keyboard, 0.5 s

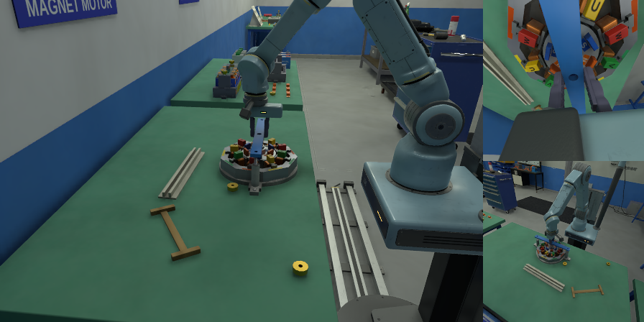R 41 384 1008, 0 100 0, 99 0 -11, 28. Base. Camera 498, 0 43 90, 100 -1 0

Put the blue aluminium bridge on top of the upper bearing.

> d1 f13 x27
